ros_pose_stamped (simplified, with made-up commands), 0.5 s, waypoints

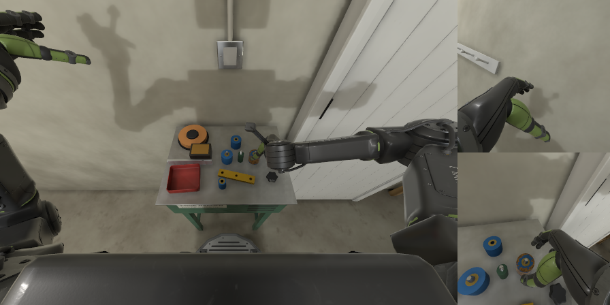R 448 -120 79, 25 31 -92, 78 -63 0, 69, tips 15 5 124, 24 89 125, 7 89 126, -9 40 65, -21 39 58. L 461 345 443, 88 -38 -30, -48 -77 -43, 96, tips 15 12 123, 21 -106 124, 4 -106 125, -13 -107 122, -28 -104 102. Base. Head 0 54. Camera 95 0 562, 58 0 -81, 0 -100 0
right_pose: {position: {x: 0.4483, y: -0.1200, z: 0.0795}, orientation: {x: -0.883, y: -0.422, z: -0.185, w: 0.090}}
right_gripper: {position: 0.0692}
right_thumb: {thumb_x: 0.0151, thumb_y: 0.0046, thumb_z: 0.1244}
right_index: {index_x: 0.0237, index_y: 0.0887, index_z: 0.1255}
right_middle: {middle_x: 0.0066, middle_y: 0.0889, middle_z: 0.1255}
right_ring: {ring_x: -0.0095, ring_y: 0.0402, ring_z: 0.0655}
right_little: {little_x: -0.0215, little_y: 0.0394, little_z: 0.0584}
left_pose: {position: {x: 0.4611, y: 0.3449, z: 0.4429}, orientation: {x: -0.732, y: 0.341, z: -0.590, w: 0.017}}
left_gripper: {position: 0.0960}
left_thumb: {thumb_x: 0.0150, thumb_y: 0.0120, thumb_z: 0.1231}
left_index: {index_x: 0.0211, index_y: -0.1056, index_z: 0.1242}
left_middle: {middle_x: 0.0040, middle_y: -0.1062, middle_z: 0.1253}
left_ring: {ring_x: -0.0126, ring_y: -0.1069, ring_z: 0.1215}
left_little: {little_x: -0.0282, little_y: -0.1044, little_z: 0.1022}
base: {forward: 0.0000, left: 0.0000, turn_left: 0.000}
head: {pan: 0.000, tilt: 0.948}

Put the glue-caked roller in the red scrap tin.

right_pose: {position: {x: 0.4496, y: -0.1179, z: 0.0663}, orientation: {x: -0.883, y: -0.423, z: -0.185, w: 0.088}}
right_gripper: {position: 0.0634}
right_thumb: {thumb_x: 0.0151, thumb_y: 0.0096, thumb_z: 0.1244}
right_index: {index_x: 0.0237, index_y: 0.0837, index_z: 0.1255}
right_middle: {middle_x: 0.0066, middle_y: 0.0839, middle_z: 0.1255}
right_ring: {ring_x: -0.0095, ring_y: 0.0403, ring_z: 0.0650}
right_little: {little_x: -0.0214, little_y: 0.0395, little_z: 0.0585}
left_pose: {position: {x: 0.4616, y: 0.3462, z: 0.4425}, orientation: {x: -0.731, y: 0.340, z: -0.591, w: 0.018}}
